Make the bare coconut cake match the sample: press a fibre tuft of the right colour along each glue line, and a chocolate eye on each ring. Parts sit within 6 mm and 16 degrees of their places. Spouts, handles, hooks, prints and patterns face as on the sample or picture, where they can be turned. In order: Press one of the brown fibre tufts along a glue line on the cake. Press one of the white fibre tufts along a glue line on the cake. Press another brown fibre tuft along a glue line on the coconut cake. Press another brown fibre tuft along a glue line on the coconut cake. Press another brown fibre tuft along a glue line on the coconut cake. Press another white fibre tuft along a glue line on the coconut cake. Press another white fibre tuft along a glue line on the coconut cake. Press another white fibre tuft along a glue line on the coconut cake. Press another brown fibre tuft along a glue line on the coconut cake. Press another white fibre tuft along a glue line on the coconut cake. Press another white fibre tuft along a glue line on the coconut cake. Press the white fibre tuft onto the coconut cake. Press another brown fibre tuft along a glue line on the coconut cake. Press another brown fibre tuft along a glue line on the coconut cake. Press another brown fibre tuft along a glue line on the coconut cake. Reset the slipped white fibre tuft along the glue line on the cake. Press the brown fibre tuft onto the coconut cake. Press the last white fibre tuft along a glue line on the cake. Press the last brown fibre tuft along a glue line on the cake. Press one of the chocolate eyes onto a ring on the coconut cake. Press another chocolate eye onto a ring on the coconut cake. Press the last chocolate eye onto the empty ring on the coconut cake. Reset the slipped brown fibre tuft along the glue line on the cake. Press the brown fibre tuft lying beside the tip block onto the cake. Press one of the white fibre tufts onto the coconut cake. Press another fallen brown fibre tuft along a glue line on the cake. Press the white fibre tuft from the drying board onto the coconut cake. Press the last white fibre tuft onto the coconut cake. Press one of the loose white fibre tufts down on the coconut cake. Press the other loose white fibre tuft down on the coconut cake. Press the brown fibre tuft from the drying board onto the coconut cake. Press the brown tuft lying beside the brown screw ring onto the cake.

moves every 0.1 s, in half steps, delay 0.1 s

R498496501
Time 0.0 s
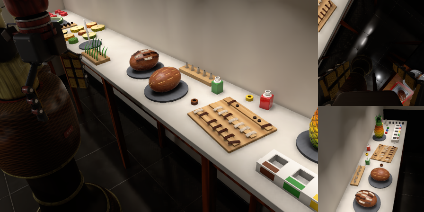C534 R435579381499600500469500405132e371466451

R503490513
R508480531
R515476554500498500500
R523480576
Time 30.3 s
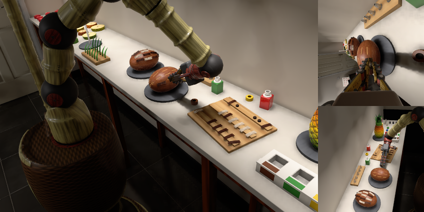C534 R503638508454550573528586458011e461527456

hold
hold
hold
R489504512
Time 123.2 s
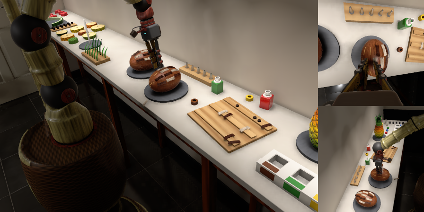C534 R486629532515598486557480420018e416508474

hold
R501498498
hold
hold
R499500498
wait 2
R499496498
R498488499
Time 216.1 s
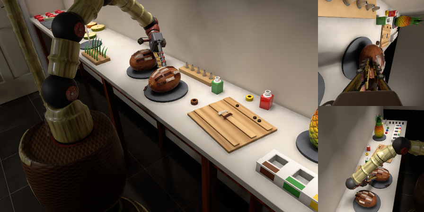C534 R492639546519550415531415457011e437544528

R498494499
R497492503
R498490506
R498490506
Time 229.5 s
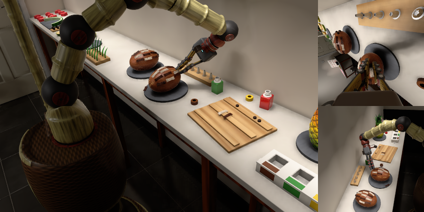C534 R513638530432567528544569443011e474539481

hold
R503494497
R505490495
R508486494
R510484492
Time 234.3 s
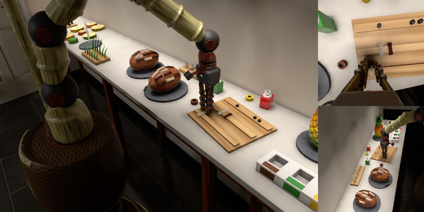C534 R533652470500600500539500408019e449520460

R473484485504492501500
R471490486504492501500
R476496490504494501500
hold
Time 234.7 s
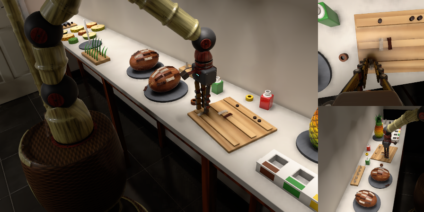C534 R529650467499600503543503410022e445518458

R496498499
hold
hold
hold
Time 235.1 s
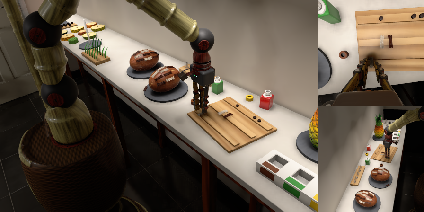C534 R527650467499600504544504411022e444518458

R498508499500498500500
R498516499499494502500
R498518501
R498510501
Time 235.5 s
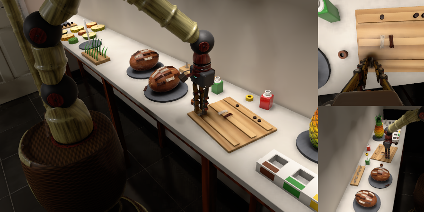C534 R527653467498600504547504412022e447519458

R498502499
hold
R498498499
hold
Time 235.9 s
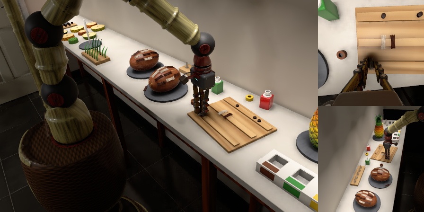C534 R527654467498600504547504412022e447519458

R498498499501500498487
hold
hold
hold
hold
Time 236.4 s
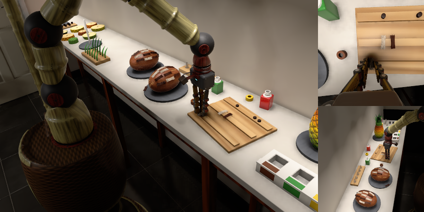C534 R527654467498600504547504412021e446519458

hold
hold
hold
R498496499
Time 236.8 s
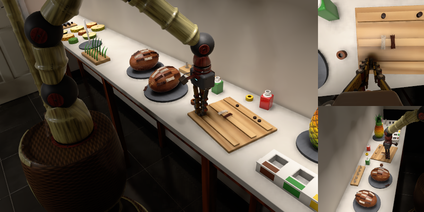C534 R527654467498600504547504412011e446519458

R498488499
R498476501
R493462511501498504500
R490454524504496509500
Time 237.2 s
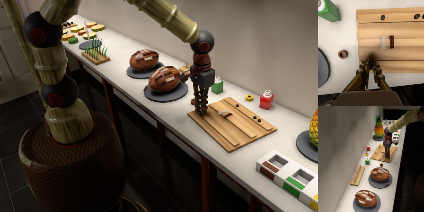C534 R527650468497600504547505412011e445518458

R486450544505496512500
R481450563507494514500
R476454576510492519500
R474458582510492523500
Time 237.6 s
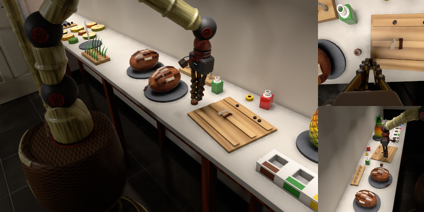C534 R523640480486599509550514415011e444516461

R476462585510490523500
R475464587512490524500
R471468587512490526500
R471470587512490526500
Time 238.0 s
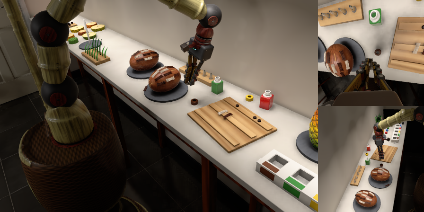C534 R518632499468594514552529420011e450518467

R471474587512492524500
R469478587511492521500
R465486580510492519500
R466494568509494515500
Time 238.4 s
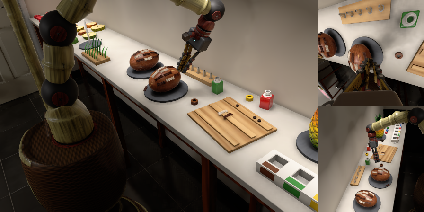C534 R512628518453586517551543426011e455522474

R473502549508496510500
R478508529504498507500
R487510511503500505500
R493504502
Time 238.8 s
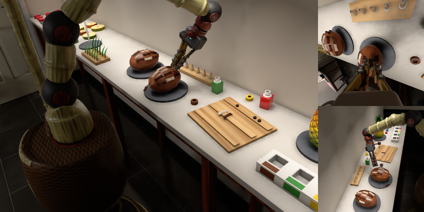C534 R508630526448583519550548428011e456524478

R497500497
hold
hold
hold
R494506500
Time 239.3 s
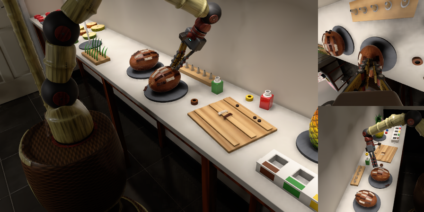C534 R507630525447583519550548428011e457524478

R489514501
R489512501
R494504500
R496500499
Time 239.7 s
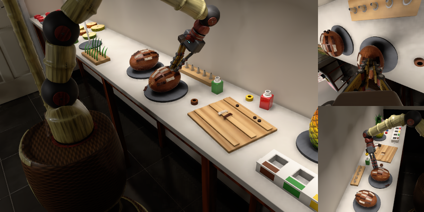C534 R506633526447583519550548428011e456524478

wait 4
R497500497
hold
hold
R499496498
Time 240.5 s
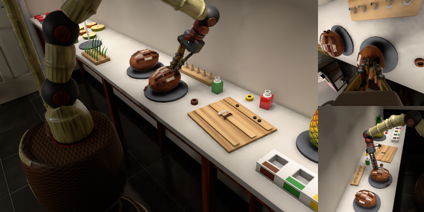C534 R506633526448583519550548428011e456524478

hold
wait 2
R499498498500500500507
hold
hold
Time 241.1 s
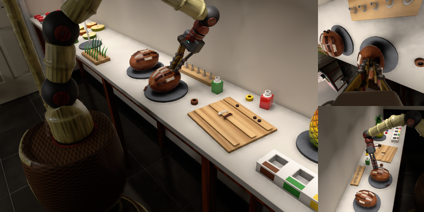C534 R506633526448583519550548428012e456524478

hold
hold
hold
hold
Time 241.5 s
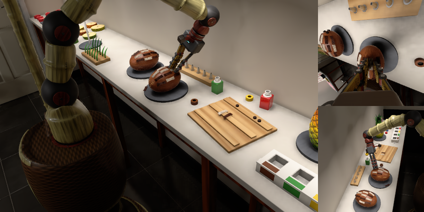C534 R506633526447583519550548428018e456524478

hold
hold
hold
hold
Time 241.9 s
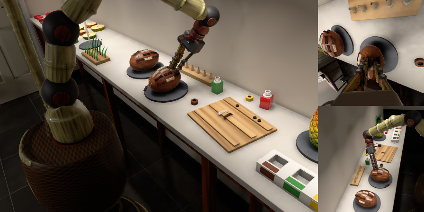C534 R506633526447583519550548428018e456524478

hold
hold
hold
hold
